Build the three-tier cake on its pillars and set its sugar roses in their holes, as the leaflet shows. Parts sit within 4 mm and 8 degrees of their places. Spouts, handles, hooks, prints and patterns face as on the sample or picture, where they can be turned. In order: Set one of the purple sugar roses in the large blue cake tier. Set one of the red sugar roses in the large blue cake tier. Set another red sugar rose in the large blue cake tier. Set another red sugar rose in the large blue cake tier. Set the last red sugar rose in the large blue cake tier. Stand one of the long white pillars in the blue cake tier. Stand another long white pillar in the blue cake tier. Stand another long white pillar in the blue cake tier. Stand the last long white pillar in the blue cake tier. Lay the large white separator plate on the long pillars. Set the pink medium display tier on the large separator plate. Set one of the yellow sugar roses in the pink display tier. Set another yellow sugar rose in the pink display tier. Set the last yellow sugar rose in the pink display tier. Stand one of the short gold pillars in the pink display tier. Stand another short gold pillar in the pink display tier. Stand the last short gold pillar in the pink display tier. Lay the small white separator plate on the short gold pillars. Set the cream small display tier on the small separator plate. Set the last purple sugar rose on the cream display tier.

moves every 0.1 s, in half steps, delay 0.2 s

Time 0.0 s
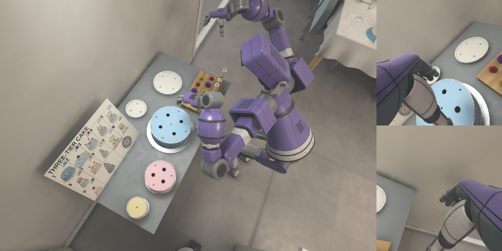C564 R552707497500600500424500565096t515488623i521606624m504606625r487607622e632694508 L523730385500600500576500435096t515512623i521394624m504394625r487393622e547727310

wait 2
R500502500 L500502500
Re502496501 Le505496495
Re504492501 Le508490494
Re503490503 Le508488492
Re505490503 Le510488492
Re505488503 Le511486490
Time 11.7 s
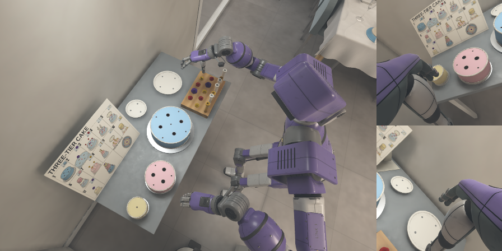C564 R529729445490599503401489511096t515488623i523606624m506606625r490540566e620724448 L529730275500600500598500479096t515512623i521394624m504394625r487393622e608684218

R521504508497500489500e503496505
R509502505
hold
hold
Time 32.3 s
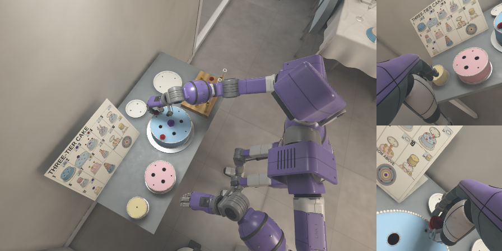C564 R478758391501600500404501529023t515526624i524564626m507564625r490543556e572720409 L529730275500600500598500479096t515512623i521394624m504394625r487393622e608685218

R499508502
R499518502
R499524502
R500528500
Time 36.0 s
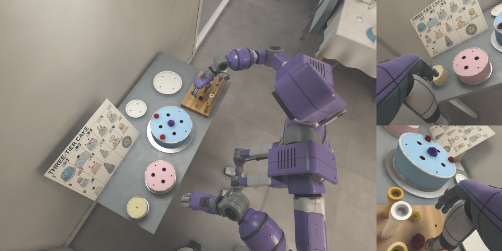C564 R543768434500600500414500449059t515509625i524584626m507584626r490540566e636709459 L529730275500600500598500479096t515512623i521394624m504394625r487393622e608685218

R498528499
R498508499
hold
hold
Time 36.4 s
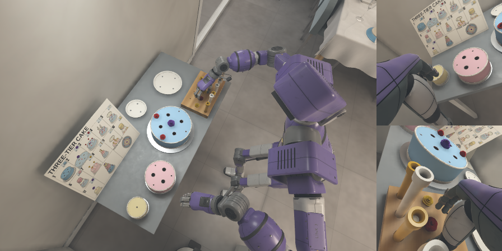C564 R546776436500600500416500445059t515509625i524584626m507584626r490540566e636712458 L529730275500600500598500479096t515512623i521394624m504394625r487393622e608685218

R495518497t500502500i500498500m500497500
R489536493t500507500i500493500m500491500
R489538493t500511500i500489500m500487500
R493528496t500511500i500488500m500487500
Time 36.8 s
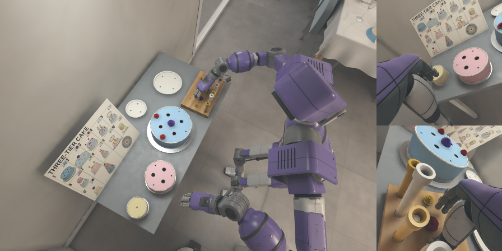C564 R545778435500600500416500445057t515510625i524583626m507582626r490540566e636713457 L529730275500600500598500479096t515512623i521394624m504394625r487393622e608685218

R497514497502500501500t500511500i500487500m500487500
Rt500511499i500493499m500494499
Rt500506499i500493499
R502498501i499497499m500497499
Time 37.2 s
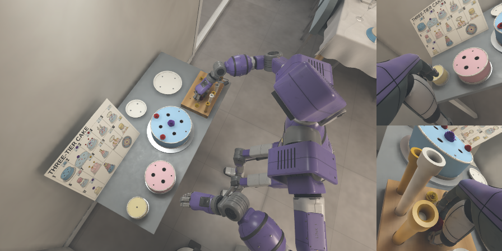C564 R544783434500600500416500445026t515525625i524566626m507565626r490540566e634717455 L529730275500600500598500479096t515512623i521394624m504394625r487393622e608685218

R500480500t501505498i499495499m499493498r500500497
R498460499t501510498i499494499m499492498
R496442493m500494498r500500497
R493434480t501512498r500500497
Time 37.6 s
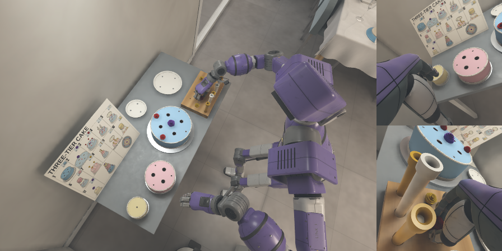C564 R544780434500600500416500445024t515525624i524564625m506564625r490540564e634716455 L529730275500600500598500479096t515512623i521394624m504394625r487393622e608685218

R483432454m500494498r500500497
R474438429r500500497
R468446413t500511497i499495498r500501497
R465452408
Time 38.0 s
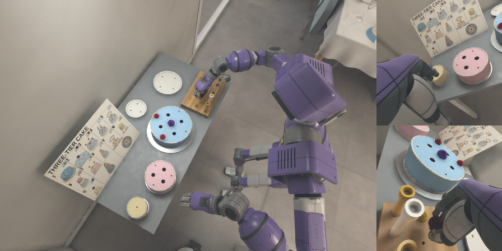C564 R541766427500600501416500445023t515526624i524564626m506564625r490540561e633712458 L529730275500600500598500479096t515512623i521394624m504394625r487393622e608685218

R463458405
R463464405r500501498
R463468399
R463474399
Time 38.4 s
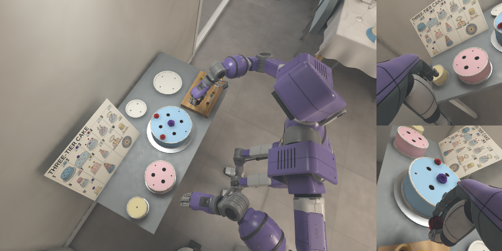C564 R533756407500600501416500445023t515525624i524564625m506563625r490541558e621718453 L529730275500600500598500479096t515512623i521394624m504394625r487393622e608685218

R464480401r500501499
R462486401
R465502406
R470518418
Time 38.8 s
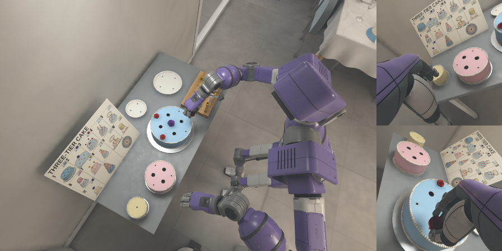C564 R524751383500600501416501445023t515525624i524564625m506563625r490543556e600726438 L529730275500600500598500479096t515512623i521394624m504394625r487393622e608685218

R480532445
R492536477
R499526496
hold
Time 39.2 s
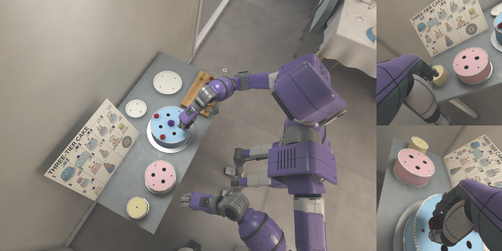C564 R520757371500600501416501445023t515525624i524564625m506563625r490543556e595730429 L529730275500600500598500479096t515512623i521394624m504394625r487393622e608685218

hold
hold
R500508500
R498518499
R498524499
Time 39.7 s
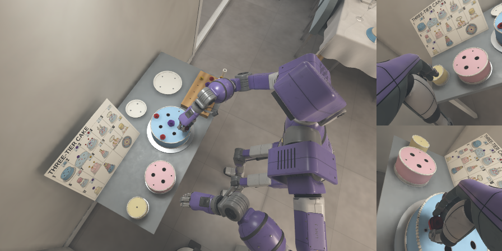C564 R520759370500600501416500445023t515525624i524564625m506563625r490543556e595731429 L529730275500600500598500479096t515512623i521394624m504394625r487393622e608685218

R500526500
R502530501
R500530500
R500528500
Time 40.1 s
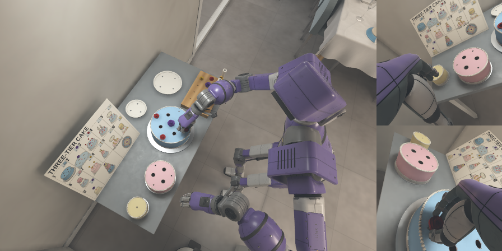C564 R519764370500600500416500445023t515526624i524564625m506563625r490543556e597732428 L529730275500600500598500479096t515512623i521394624m504394625r487393622e608685218

R500520500
R502512501
hold
hold
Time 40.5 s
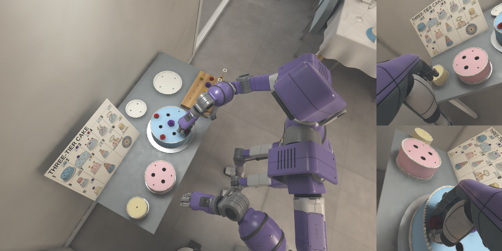C564 R519768370500600500416500445023t515525624i524564625m506563625r490543556e598733427 L529730275500600500598500479096t515512623i521394624m504394625r487393622e608685218

R500502500
Rt500508498i500496499m500496498
R500500500t500503500i500499500m500498500
R500498500t500499500i500501500m500501500
Rt500499500i500501500m500501500
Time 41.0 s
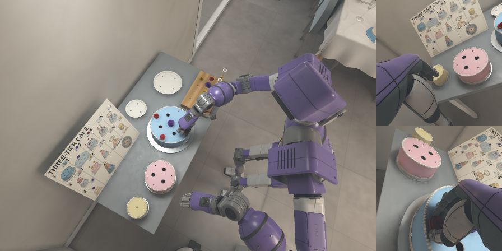C564 R519768370500600501416500445023t515525624i524564625m506564625r490543556e598733427 L529730275500600500598500479096t515512623i521394624m504394625r487393622e608685218

R500496500t500498500i500502500m500502500
R500478500t500498500i500503500m500503500
R498458506t500495500i500507500m500507500r500499502
R492450529t500490500i500512500m500513500r500499505
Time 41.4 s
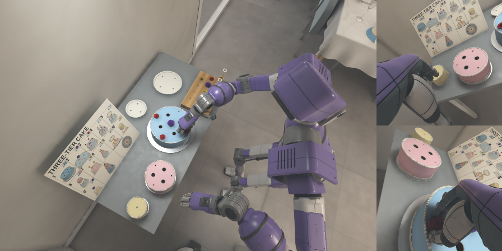C564 R520767370500600500416500445028t515523624i524566625m506566626r490543556e598733428 L529730275500600500598500479096t515512623i521394624m504394625r487393622e608685218

R486454558t500486500i500515500m500516500r500499505
R485468585500502500500t500490500r500499506
R490482601500504500500t501495500i500506500r500499505
R494490606500504500500r500499504
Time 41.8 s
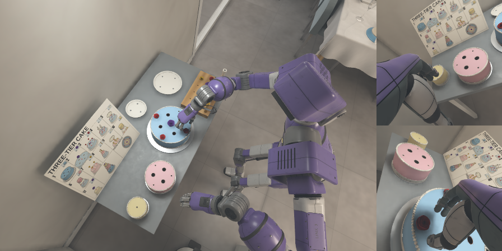C564 R518757379500600500416500445054t514512624i524580625m506581626r490542561e597728434 L529730275500600500598500479096t515512623i521394624m504394625r487393622e608685218

R500494610500506500500i500501500
R508500608
R515504607500504500500
R521506605500506500500
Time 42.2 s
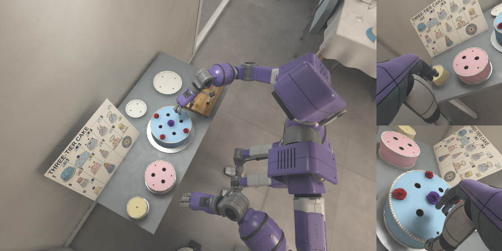C564 R517755399500600500414500448060t515509624i524584625m506584625r490540565e602723442 L529730275500600500598500479096t515512623i521394624m504394625r487393622e608685218

R528506605500506500500
R535508601501504498500
R541510602501504498500
R546512597500506500500
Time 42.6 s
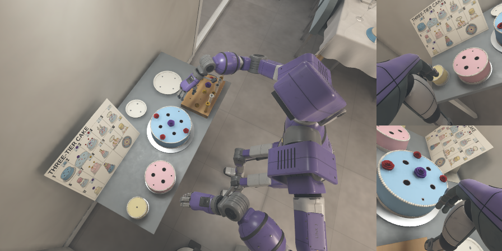C564 R522756425500600500413500452060t515509624i524584625m506584625r490540566e616716453 L529730275500600500598500479096t515512623i521394624m504394625r487393622e608685218

R552514593500506500500
R559516590500504500500
R563516583500504500500
R571518583501506498500
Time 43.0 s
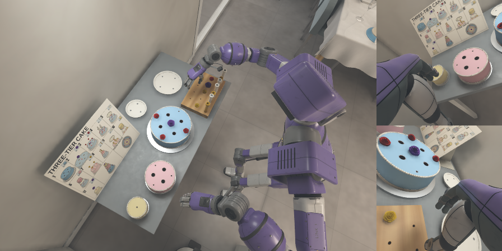C564 R531759444500600500411500455060t515509624i524584625m506584625r490540566e625711458 L529730275500600500598500479096t515512623i521394624m504394625r487393622e608685218

R573522575e555450519
R576524570500504500500e556448515
R581528567502504501500
R580536559501504498500
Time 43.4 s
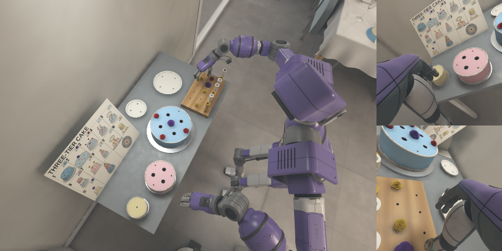C564 R548763463500600500409500458060t515509624i524584625m506584625r490540566e641699463 L529730275500600500598500479096t515512623i521394624m504394625r487393622e608685218

R571544544501504498500
R543546524
R514542508
R500526500
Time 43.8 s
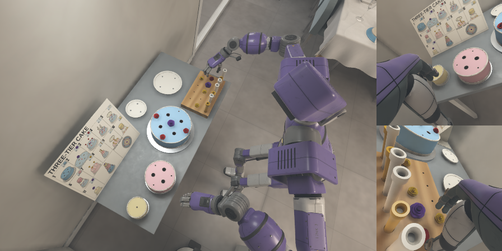C564 R564771474500600500408500461060t515509624i524584625m506584625r490540566e649698462 L529730275500600500598500479096t515512623i521394624m504394625r487393622e608685218

hold
R500500500500500500500
hold
hold
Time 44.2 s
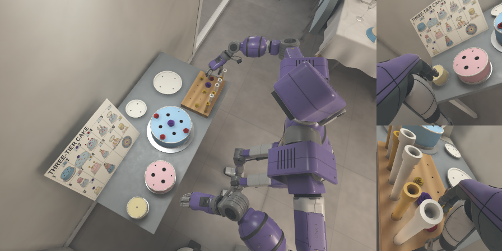C564 R564776475500600500408500460060t515509624i524584625m506584625r490540566e649700461 L529730275500600500598500479096t515512623i521394624m504394625r487393622e608685218

R494520498t500503500i500497500m500497500
R491540495t500509500i500491500m500491500
R491540495t500512500i500488500m500488500
R493528496t500511500i500488500m500488500
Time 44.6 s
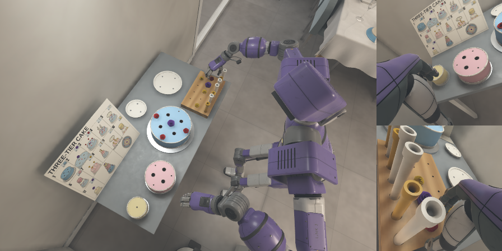C564 R563780474500600500408500460054t515512624i524580625m506581626r490540566e647704460 L529730275500600500598500479096t515512623i521394624m504394625r487393622e608685218

R497516497t500510500i500488500m500487500
R499506498t500510500i500495500m500494500
Rt500510500i500495500m500494500
R500500500t500503499m500498499
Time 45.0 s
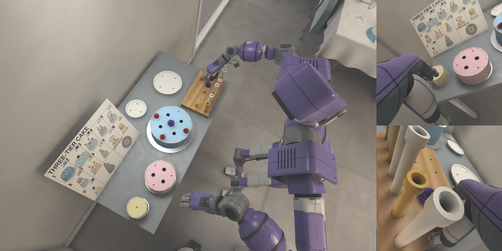C564 R562783474500600500408500460030t515522625i524567625m506567626r490540566e646707459 L529730275500600500598500479096t515512623i521394624m504394625r487393622e608685218

R500484500t500506498i499495499m500495498r500500499
R498464499t501510497i499493499m500493498r500500497
R491446495t501511497
R479436486t501511497r500500497
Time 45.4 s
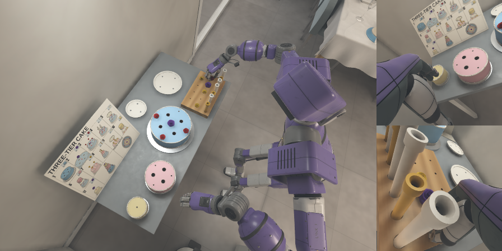C564 R562780474500600500408500460023t515526624i524564625m507564625r490540564e646704460 L529730275500600500598500479096t515512623i521394624m504394625r487393622e608685218

R454438471i499494498m499494498r500500497
R433444457
R422452444r500500497
R422458436
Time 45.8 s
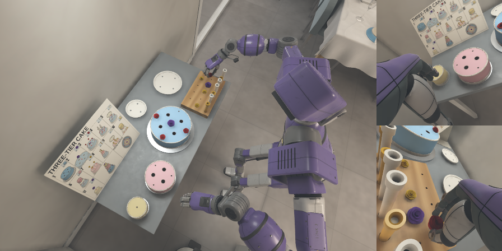C564 R553767468500600501408500460022t515526624i524563626m506563625r490540561e643699463 L529730275500600500598500480096t515512623i521394624m504394625r487393622e608685218

R427464433r500501497
R427466426
R430472423
R434474420r500501499
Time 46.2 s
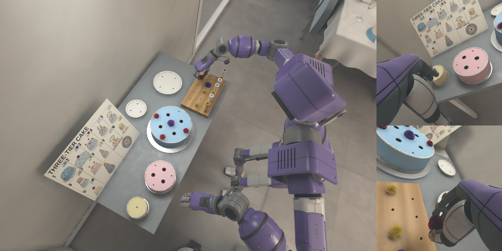C564 R537758453500600500408500460022t515526624i524563625m506563625r490541557e631706461 L529730275500600500598500479096t515512623i521394624m504394625r487393622e608685218

R439476417
R441478412
R444480408
R450484408
